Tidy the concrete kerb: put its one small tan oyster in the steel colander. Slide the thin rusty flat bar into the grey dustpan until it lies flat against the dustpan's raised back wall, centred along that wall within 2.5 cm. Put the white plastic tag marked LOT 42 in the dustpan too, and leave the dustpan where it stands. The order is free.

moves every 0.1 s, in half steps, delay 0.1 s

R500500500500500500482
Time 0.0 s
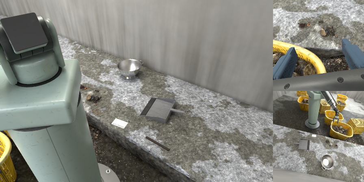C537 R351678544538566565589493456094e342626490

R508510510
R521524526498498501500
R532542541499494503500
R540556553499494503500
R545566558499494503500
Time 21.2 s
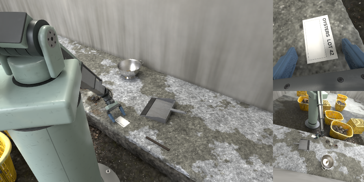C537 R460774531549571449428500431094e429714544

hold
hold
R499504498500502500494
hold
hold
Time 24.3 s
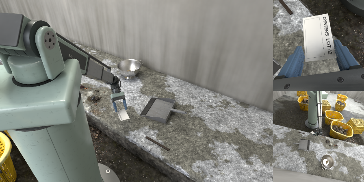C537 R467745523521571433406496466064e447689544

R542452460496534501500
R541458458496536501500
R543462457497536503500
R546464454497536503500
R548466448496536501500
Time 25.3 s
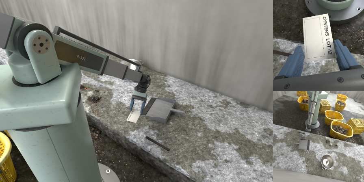C537 R494726496470567433406492535064e496672522

R549490444496534501500
R551494445496536501500
R551498443496536501500
R549500444496534501500
R547504445496534501500
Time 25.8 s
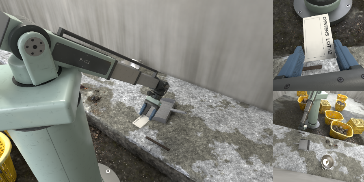C537 R508724481447565445424492564064e521671502

R549508444496536501500
R547512445496536501500
R549516444499536503500
R546518447498534501500
R544520448496536501500
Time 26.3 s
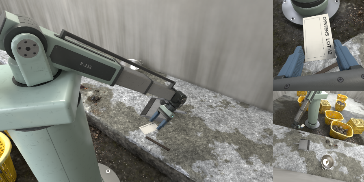C537 R521727466430563465450492586064e542675479

R542524449496536501500
R541528451496536501500
R539532452496536501500
R539534452499536503500
R539538452498534501500
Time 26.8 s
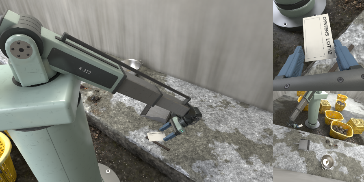C537 R533734452421561490483495598064e558683455

R539542452496534501500
R537546453496536501500
R536550451496536501500
R535554452498536501500
R536558451498536501500
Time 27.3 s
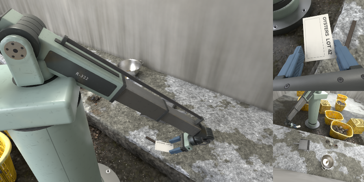C537 R543746439421559515517498599064e569695430

R535558452496534501500
R530556456496532501500
R523546467498526501500
R515528479500516500500
R507514491500508500500
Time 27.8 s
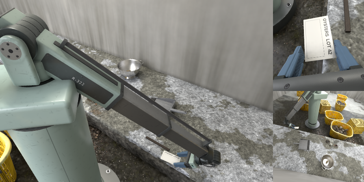C537 R551761428428559536545500589064e574709408

hold
R500500500
hold
R501502502499500498500
R503510514495500493500
R507520527491500484500
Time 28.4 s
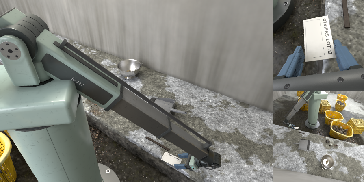C537 R552762428429560538547500588064e575711406

R510528537489500478500
R510530537487502479500
R508530525492502486500
R505528517497500493500
R509522522499500496500
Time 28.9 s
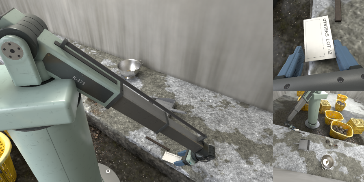C537 R554770436440573532547500588064e571710416

R515512533
R521504541500496500500
R523500542500490500500
R525500542500484500500
R525502542502480499500
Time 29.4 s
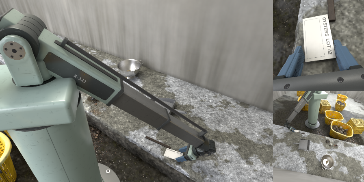C537 R559772446439574528542500591064e575712426

R523502542503478501500
R520500544501478502500
R519500546500478500500
R518500545500478500500
R516500545500478500500
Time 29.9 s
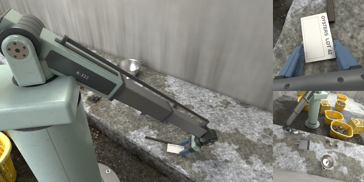C537 R564772458434574515522500598064e584713443

R513502544500478500500
R509500539500482500500
R507500529500486500500
R505500517500492500500
hold
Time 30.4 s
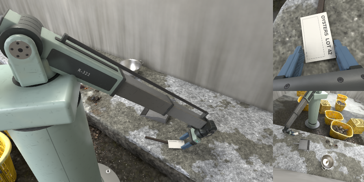C537 R567773468432573504505500600064e588714459

hold
hold
R494488496499508498500
R488478492499516498500
R477482481501522497500
R467492470499524498500
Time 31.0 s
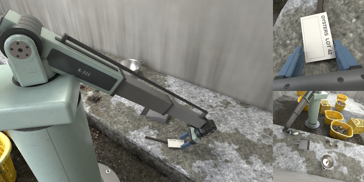C537 R566770467433574507511500599064e586711458

R460496464499526498500
R461498466499524498500
R460498464499526498500
R462496465499524498500
R472496473499518498500
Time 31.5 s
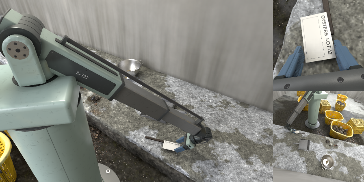C537 R556769459438575522534500594064e574709442

R480498482499512498500
R489500489500506500500
R497500497500502500500
hold
hold
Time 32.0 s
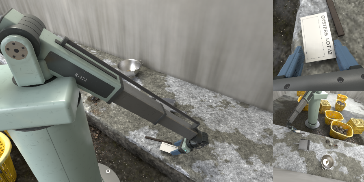C537 R552768454441576528543500590064e567707434

R501514502499500498500
R500528506499502496500
R503526507499502496500
R504516509499500498500
R508506514500498500500
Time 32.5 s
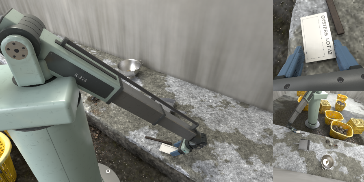C537 R552773455443577528544500590064e567711436

R514502520500494500500
R520500524500488500500
R525500529500484500500
R528500532500482500500
R529500534502480499500
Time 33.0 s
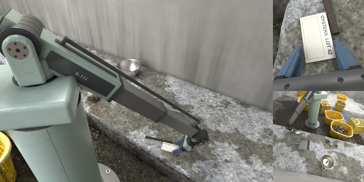C537 R556773461441578523536500593064e572712443

R523500530502484499500
R518500523500488500500
R509500512500494500500
R501500504
hold
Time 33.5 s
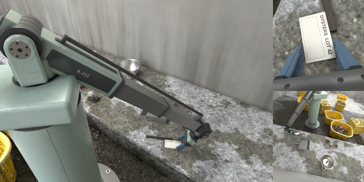C537 R561773467439578514523500597064e579712454

hold
R511496478500502500500
R524494458500506500500
R532494444500508500500
R532498440500508500500
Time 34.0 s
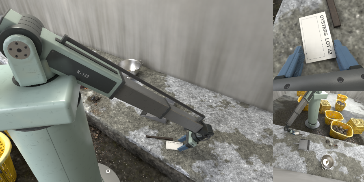C537 R564773463439578516525500597064e580712449

R532502440500508500500
R530506447498506501500
R525508455498506501500
R519506467
R510504481
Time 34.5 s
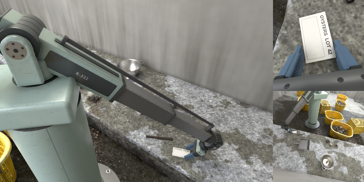C537 R572773448440577520532500595064e588713434

hold
R500500500
hold
R501500502500500500516
hold
R500500500
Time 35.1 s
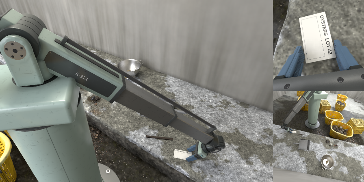C537 R573774446440577520532500595064e589713432

hold
hold
hold
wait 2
R497476508500500500494
R490454519
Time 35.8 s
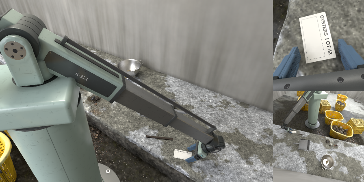C537 R573774446440577520532500595080e589713432

R473454545500494506500
R459470570498490512494
R451480588497488514494
R449486589497488514494
R452490586499488513494
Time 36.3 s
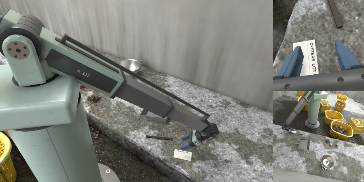C537 R564764463433573514525504597065e584706447

R456490578500490511494
R465492559499492509494
R477494539499494507494
R489496522500498504494
R499498507501500502494
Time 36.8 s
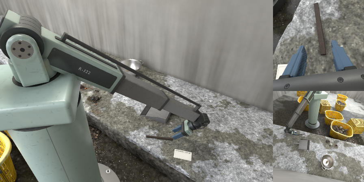C537 R554762479426567507517507598050e579707467

R500500500502500499494
R500500500502500499494
R500500500500500500494
R500500500500500500494
R500500500500500500494
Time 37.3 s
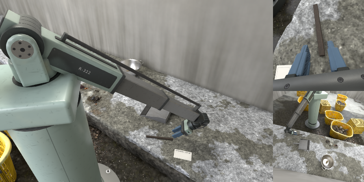C537 R554762479426567508517507598035e579707468

R500504500500500500495
R494520500502500499500
R489536500506502500500
R490540502
R494534500502500499500
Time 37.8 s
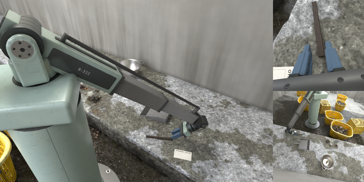C537 R553767479426567510518504598030e577711467

R496530500
R500526500
R500516500
hold
hold
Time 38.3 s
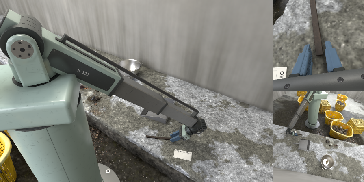C537 R552773479426567510517504598030e577718467

hold
R502500499500500500470
hold
hold
hold
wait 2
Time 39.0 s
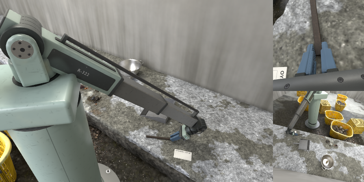C537 R552773479426567510517504598016e577718467

hold
hold
R524500495502502499500
R549500489501502497500
R565500485501502497500
R571500483501502497500
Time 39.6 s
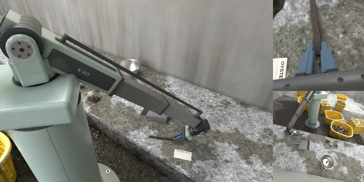C537 R559773478427568511518503598016e581718465

R572500482501502497500
R572500482502502495500
R572500482
R566500482501502497500
R556500484501502497500
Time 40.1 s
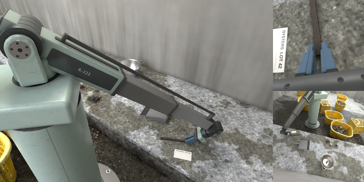C537 R578774473430570514520501598016e598718460

R541500490
R524498495
hold
hold
R498500501500500500500
R498500501500500500515
